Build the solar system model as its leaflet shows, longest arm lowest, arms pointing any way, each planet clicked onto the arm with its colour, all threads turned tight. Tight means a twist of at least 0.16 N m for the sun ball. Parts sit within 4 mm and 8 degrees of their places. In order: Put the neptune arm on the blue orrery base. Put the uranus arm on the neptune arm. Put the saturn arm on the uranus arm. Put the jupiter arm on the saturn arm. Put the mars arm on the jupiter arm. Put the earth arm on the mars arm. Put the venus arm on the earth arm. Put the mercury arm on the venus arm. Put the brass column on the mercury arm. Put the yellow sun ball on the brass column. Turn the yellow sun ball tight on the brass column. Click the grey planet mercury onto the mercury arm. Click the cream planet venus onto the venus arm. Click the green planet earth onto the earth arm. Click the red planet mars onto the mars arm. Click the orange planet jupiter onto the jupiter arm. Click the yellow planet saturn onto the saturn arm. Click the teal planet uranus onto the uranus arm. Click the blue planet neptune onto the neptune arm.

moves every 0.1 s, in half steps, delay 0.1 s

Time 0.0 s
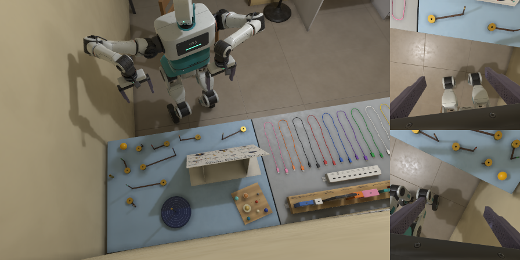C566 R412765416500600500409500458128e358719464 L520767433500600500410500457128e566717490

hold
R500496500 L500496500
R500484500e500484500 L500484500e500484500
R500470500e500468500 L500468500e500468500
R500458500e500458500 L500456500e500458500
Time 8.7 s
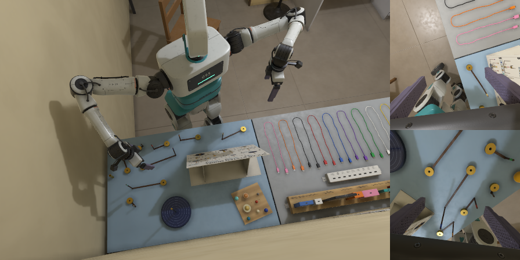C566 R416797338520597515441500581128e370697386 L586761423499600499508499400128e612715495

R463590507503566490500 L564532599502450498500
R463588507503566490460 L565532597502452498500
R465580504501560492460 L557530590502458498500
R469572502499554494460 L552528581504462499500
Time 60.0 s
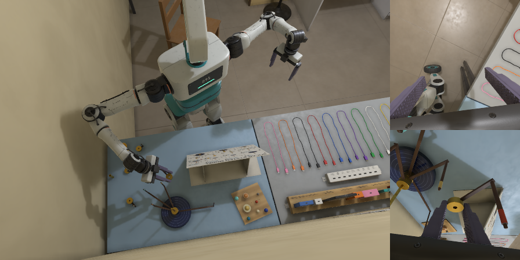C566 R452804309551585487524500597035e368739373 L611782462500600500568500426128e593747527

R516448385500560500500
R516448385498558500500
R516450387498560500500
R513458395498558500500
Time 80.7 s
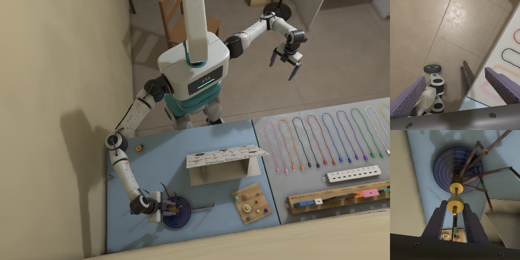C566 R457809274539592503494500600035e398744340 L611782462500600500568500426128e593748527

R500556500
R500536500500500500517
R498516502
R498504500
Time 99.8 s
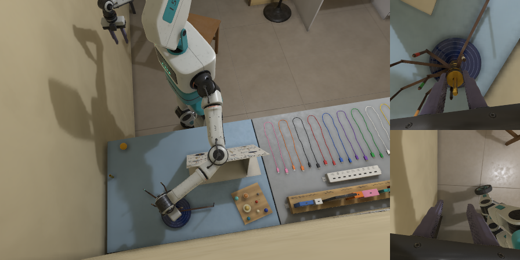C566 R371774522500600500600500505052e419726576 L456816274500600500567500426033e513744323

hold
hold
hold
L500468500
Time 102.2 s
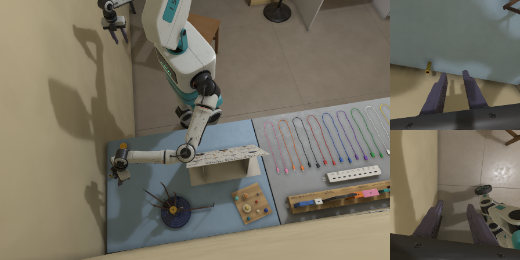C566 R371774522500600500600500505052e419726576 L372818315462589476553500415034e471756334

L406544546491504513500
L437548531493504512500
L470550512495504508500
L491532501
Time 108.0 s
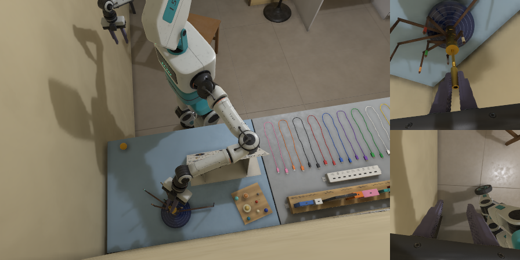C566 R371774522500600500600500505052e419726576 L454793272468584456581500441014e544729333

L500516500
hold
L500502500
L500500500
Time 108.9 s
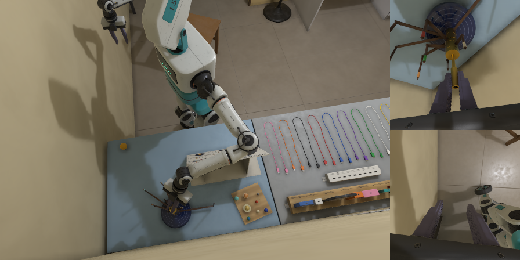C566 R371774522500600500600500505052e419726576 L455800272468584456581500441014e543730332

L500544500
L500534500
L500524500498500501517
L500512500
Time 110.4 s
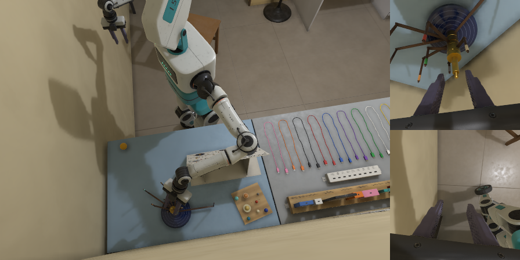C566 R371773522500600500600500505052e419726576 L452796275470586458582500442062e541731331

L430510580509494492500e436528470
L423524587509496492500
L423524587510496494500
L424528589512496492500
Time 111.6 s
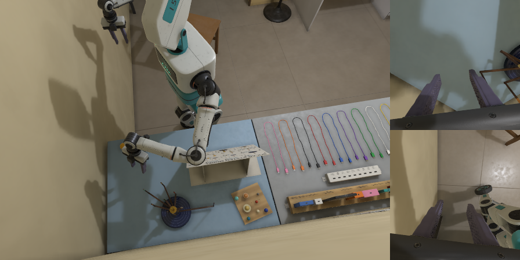C566 R371774522500600500600500505052e419726576 L403809332489597479587499452062e480752329

L423524587511496495500
L423524587511496495500
L424524589511496495500
L424524589511496498500
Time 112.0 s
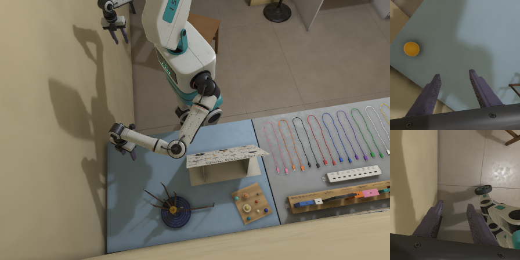C566 R371774522500600500600500505052e419726576 L386814352494599487589499455062e459754341

L425526586511496498500
L432542576511496495500
L445560563512496497500
L470566535509496499500
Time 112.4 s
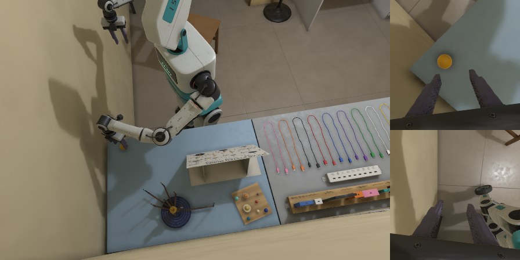C566 R371774522500600500600500505052e419726576 L371822370499600496591499458062e443756359

L490558511506498498500
L499536498
L499512498501500502500
hold
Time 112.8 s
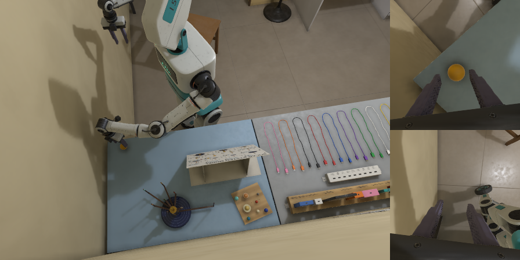C566 R371774522500600500600500505052e419726576 L368833374501600500591499459062e442758363

hold
L504528495
L505556492
L504556495
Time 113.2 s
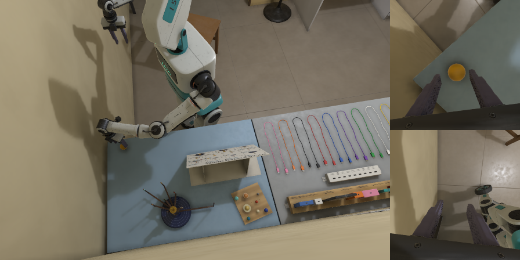C566 R371774522500600500600500505052e419726576 L369837373501600500591499459062e442761364

L502538499
L500520500
hold
hold
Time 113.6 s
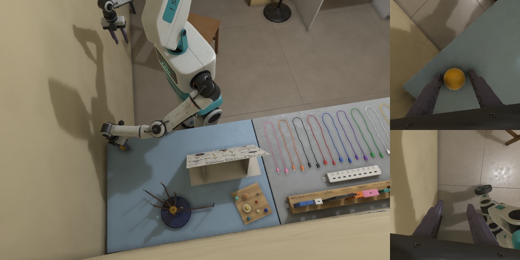C566 R371774522500600500600500505052e419726576 L369844372500600500591500459062e442762366

L500498500500500500460
L500498500500500500460
L500500500501500502460
L500500500500500500460
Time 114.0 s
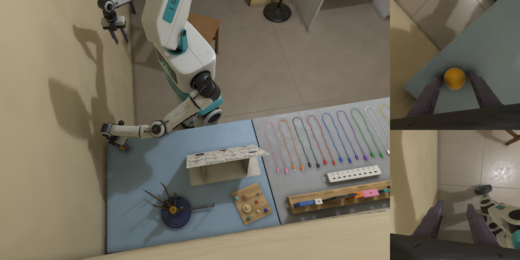C566 R371774522500600500600500505052e419726576 L369844372500600500591500459043e443762366

L502500499500500500460
L500500500500500500490
L500500500500500500490
L500500500500500500490
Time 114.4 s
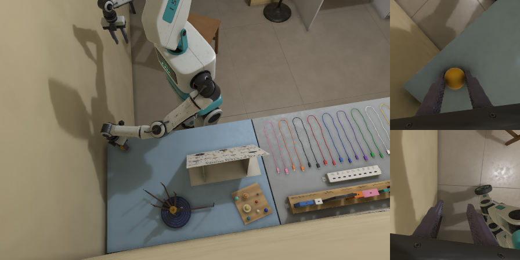C566 R371774522500600500600500505052e419726576 L369844372500600500591500459042e442762366

hold
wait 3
L500466500500496500500
L503430498500492500500
L519414478500482500500
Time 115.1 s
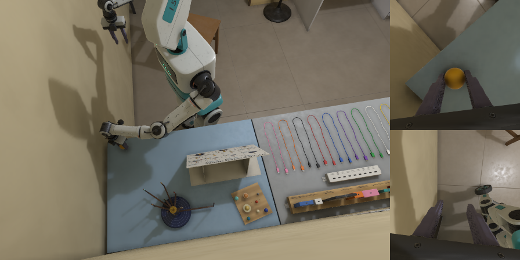C566 R371774522500600500600500505052e419726576 L369836372499600500593500462042e443760362

L542418454500472500500
L562436430502470499500
L575456417502470496500
L581464411501470497500
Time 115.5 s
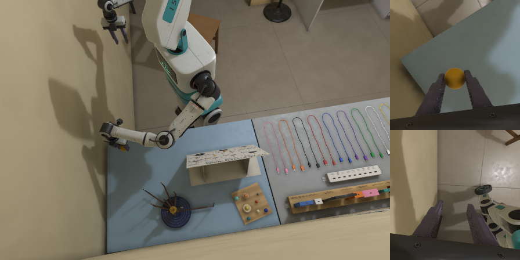C566 R371774522500600500600500505052e419726576 L381822358499600500599501483042e456757345

L582464410502470499500
L582464410502470499500
L582466410501470497500
L582466410501470497500
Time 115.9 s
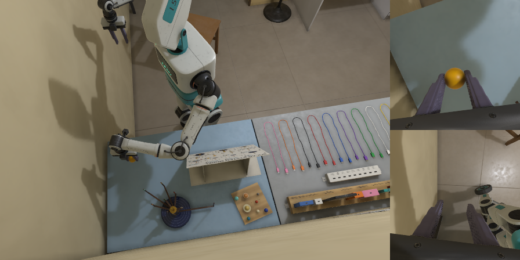C566 R371774522500600500600500505052e419726576 L399813338499600500600501506042e474755332

L581464411501472497500
L579462409499472498500
L579462409500470500500
L581464411500470500500
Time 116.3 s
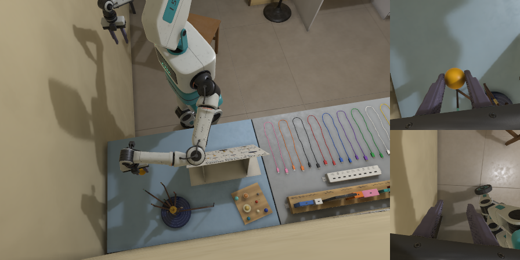C566 R371774522500600500600500505052e419726576 L417805318499600500596501528042e491750325

L581466411499470498500
L579464412499470498500
L579462412500472500500
L579464409500472500500
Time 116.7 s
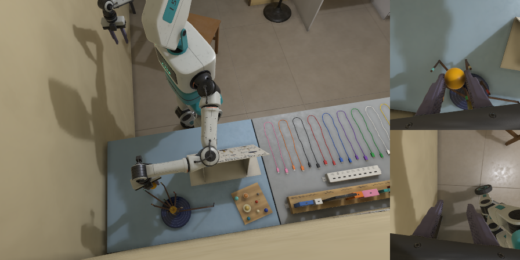C566 R371774522500600500600500505052e419726576 L435797298499600500587501549042e505744323

L579464409500470500500
L581464411499470498500
L577470416499472498500
L552500441499474498500
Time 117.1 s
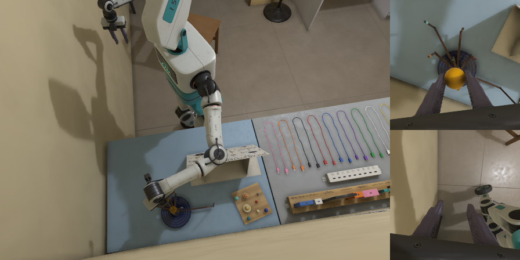C566 R371774522500600500600500505052e419726576 L452789278499600501574500568042e510740323

L529528467497480499500
L511526488497490499500
L502510496
hold
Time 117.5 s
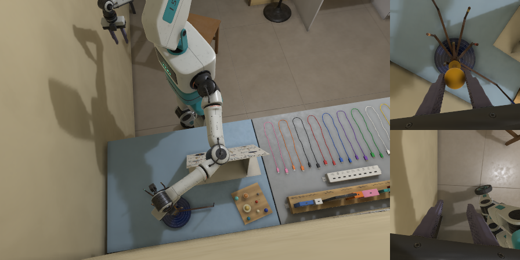C566 R371773522500600500600500505052e419726576 L456794274499600500567501574042e512740323

L498500501
hold
hold
L498508501
L498516501
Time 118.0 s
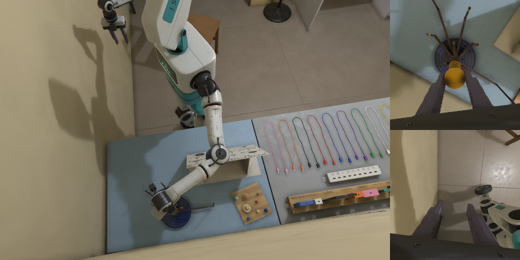C566 R371774522500600500600500505052e419726576 L456794274500600500567501574042e512741323

L498518501
L500514500
L500508500
hold
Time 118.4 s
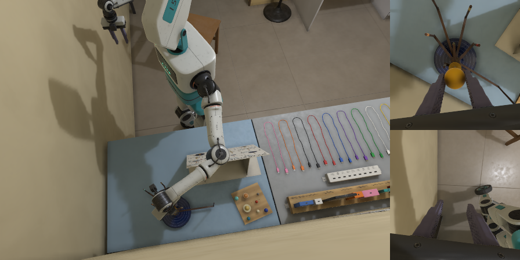C566 R371774522500600500600500505052e419726576 L456797274500600500567500574042e512742323

hold
hold
L498502501500498500506
L498504501500506500500
L498504501500548500500
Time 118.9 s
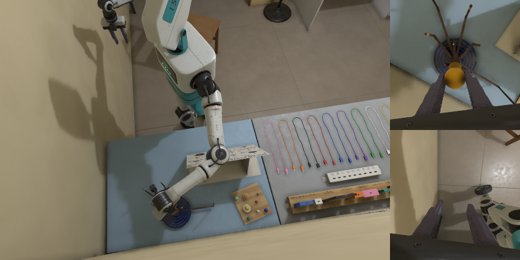C566 R371773522500600500600500505052e419726576 L456798274500600500567500574042e512742323

L498504501500590500500
L498504501500606500500
L498504501500610500500
L498504501500612500500
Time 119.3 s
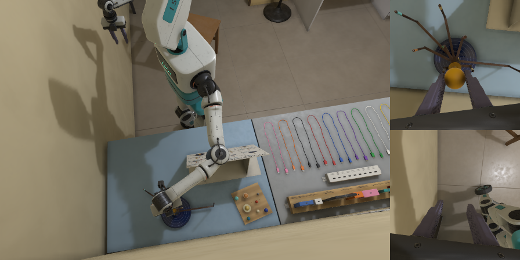C566 R371774522500600500600500505052e419726576 L456798274500600500598500518042e512741323

L498504501500612500500
L498504501500610500500
L498504501500610500500
L499504503500612500500
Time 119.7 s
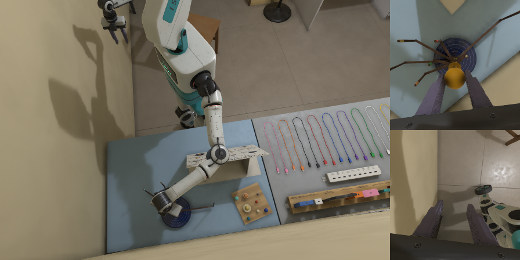C566 R371774522500600500600500505052e419726576 L456798274500600500579500439042e512740323

L499504503500612500500
L499504503499610498500
L499504503499610498500
L499504503500612500500
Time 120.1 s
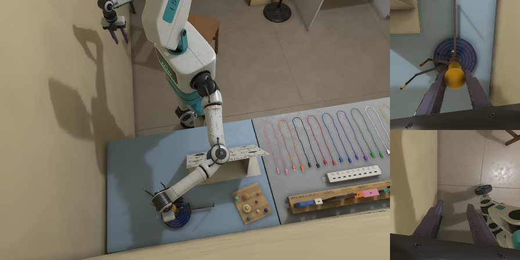C566 R371774522500600500600500505052e419726576 L456798274500600499507499400042e512740323

L499504503502612499500
L501504502502612499500
L501504502500610500500
L501504502500610500500
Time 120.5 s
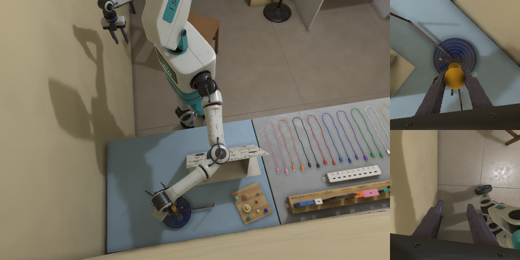C566 R371774522500600500600500505052e419726576 L456798274500600500430500429042e513739323

L501504502500612500500
L501504502500612500500
L501504502500610500500
L501504502500610500500
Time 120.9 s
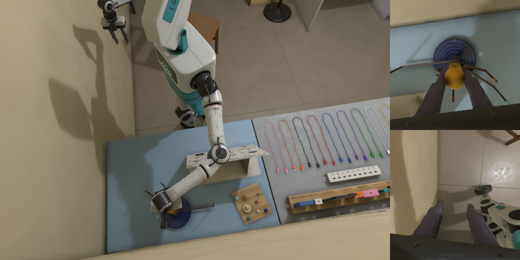C566 R371774522500600500600500505052e419726576 L456798274499600500400499505042e513739323

L500504500500604500500
L500504500502566499500
hold
L500504500500504500500
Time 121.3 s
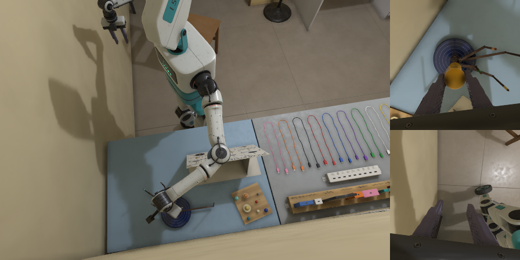C566 R371774522500600500600500505052e419726576 L456798274500600500420500560042e513739323

hold
hold
L500504500499500498513
hold
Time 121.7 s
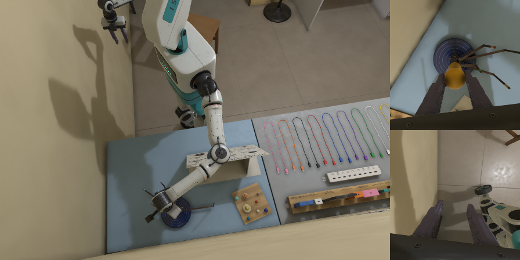C566 R371774522500600500600500505052e419726576 L456798274500600500420500560042e513739323

hold
hold
L500500500500494500500
L500498500500454500500
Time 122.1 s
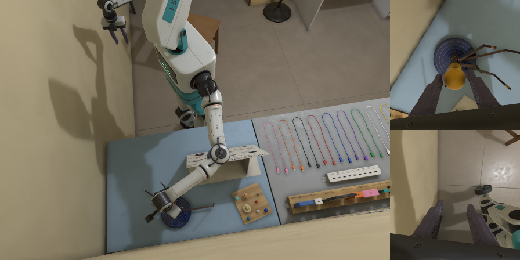C566 R371774522500600500600500505052e419726576 L456798274500600500420500560055e513739323

L499496498500414500500
L499498498500398500500
L500500500500394500500
L500500500500392500500
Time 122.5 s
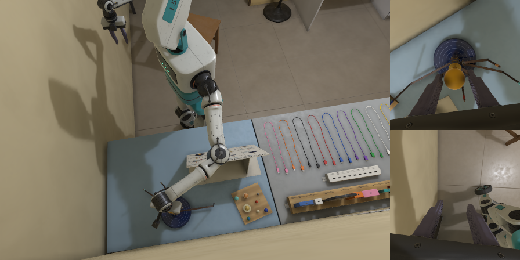C566 R371774522500600500600500505052e419726576 L456798274500600500400500500055e512739323

L500500500501392502500
L500500500500394500500
L502500499500394500500
L500500500500394500500
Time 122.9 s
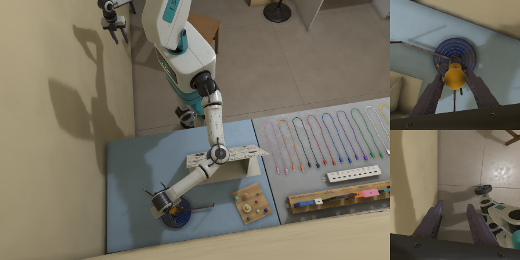C566 R371773522500600500600500505052e419726576 L456798274500600500432500427055e512740323

L500500500500394500500e503496501
L500500500500394500500
L500500500500394500500
L500502500500394500500
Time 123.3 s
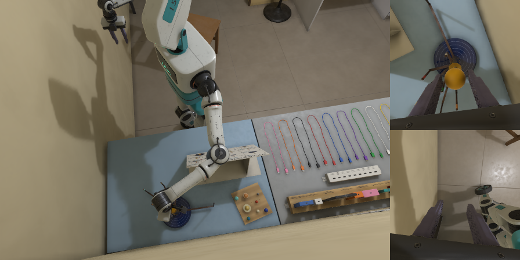C566 R371774522500600500600500505052e419726576 L456798274500600500507500400055e512740323

L500500500500394500500
L500498500500392500500
L500500500500392500500
L500500500500394500500
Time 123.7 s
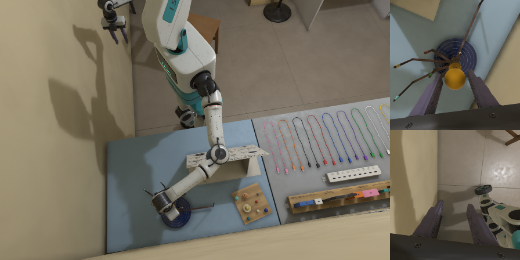C566 R371774522500600500600500505052e419726576 L456798274500600500578500438055e512741323

L500500500500394500500
L498500501500394500500
L498500501500394500500
L500500500499394498500
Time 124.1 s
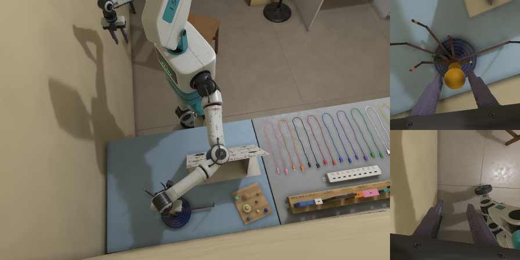C566 R371774522500600500600500505052e419726576 L456798274499600500599501514055e512741323

L502500499500394500500
L500500500500394500500
L500500500502394499500
L498500501500394500500
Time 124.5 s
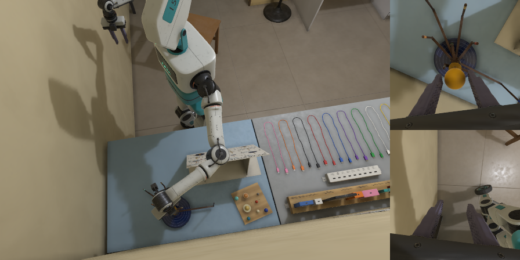C566 R371773522500600500600500505052e419726576 L456798274500600500557500582055e511742323

L500500500500400500496
L503500501500438500500
hold
L500500500500498500500
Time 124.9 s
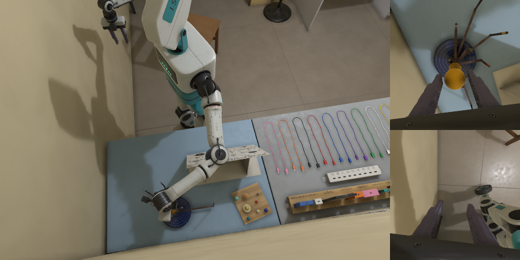C566 R371774522500600500600500505052e419726576 L456798274500600500503500600051e512743323

L500500500500500500496
hold
L500500500500500500496
hold
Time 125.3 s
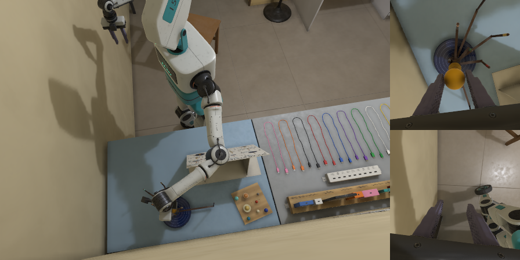C566 R371774522500600500600500505052e419726576 L456798274500600500502500600043e512743323

L500500500500500500496
hold
L500500500500508500500
L500500500500546500496
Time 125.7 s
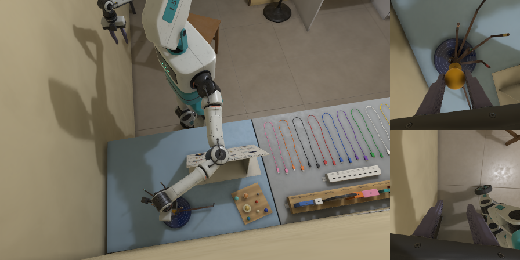C566 R371774522500600500600500505052e419726576 L456798274500600499503501600042e512743323

L500500500500586500500
L500500500500604500500
L500500500500606500500
L500500500500606500500
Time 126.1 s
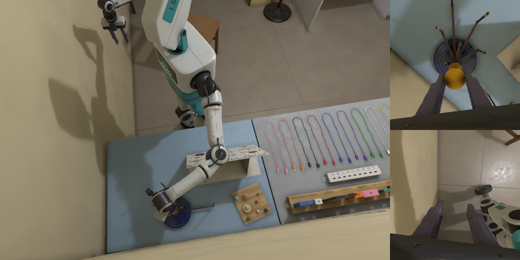C566 R371774522500600500600500505052e419726576 L456798274500600500563500578042e512742323

L500500500500608500500
L500500500500608500500
L500500500500606500500
L500500500500606500500
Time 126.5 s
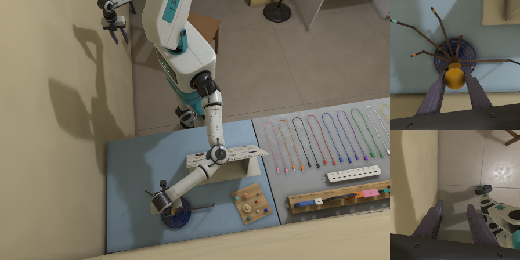C566 R371774522500600500600500505052e419726576 L456798274500600500600500507042e512741323

L500500500500608500500
L500500500500608500500
L500500500500606500500
L500500500500606500500
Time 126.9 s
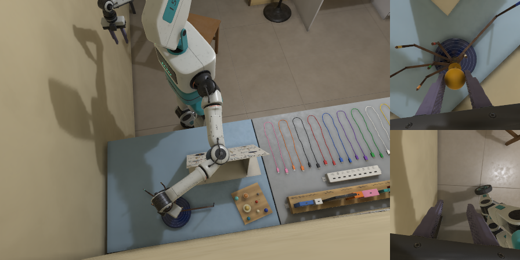C566 R371774522500600500600500505052e419726576 L456798274500600500573500432042e512741323

L500500500500608500500
L500500500500608500500
L500500500500606500500
L500500500500606500500
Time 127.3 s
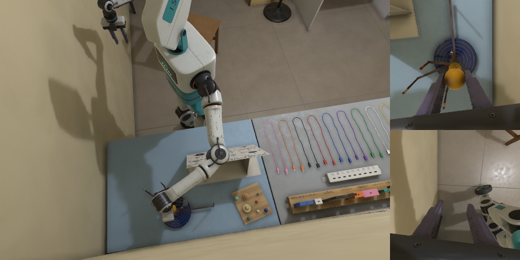C566 R371774522500600500600500505052e419726576 L456798274500600500499500400042e512740323

L500500500498608501500
L500500500498608501500
L500500500500606500500
L498500501500606500500
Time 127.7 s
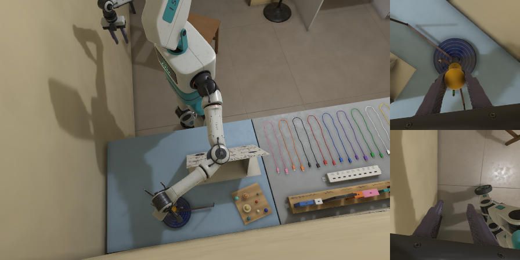C566 R371774522500600500600500505052e419726576 L456798274500600500426500433042e512740323

L498500501500608500500
L500500500500608500500
L500500500500606500500
L500500500500606500500
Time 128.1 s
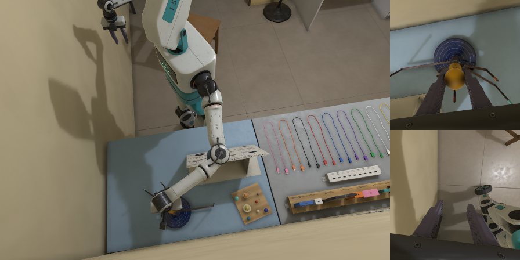C566 R371774522500600500600500505052e419726576 L456798274500600500400500508042e512739323

L500500500500600500500
L500500500500562500500
hold
L500500500500504500500
